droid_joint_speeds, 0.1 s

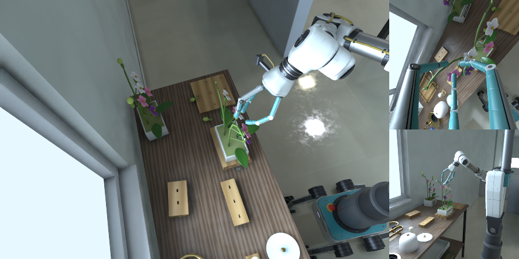R joints 56 64 -32 135 68 -101 -129, 554 -301 366, 54 1 -84, -84 -6 -53, 34, tips 0 -23 199, 20 12 200, -20 12 199. Torso joints 403. Base. Camera 717 95 1079, 0 -48 -88, -97 20 -10

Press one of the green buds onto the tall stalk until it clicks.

[0.03, -0.03, -0.02, 0.02, -0.01, -0.04, 0.03, 0.81, 0.000, 0.000, 0.000, 0.000, 0.000, 0.000, 0.000, 0.000, 0.000, 0.000, 0.160, -0.219, -0.01]
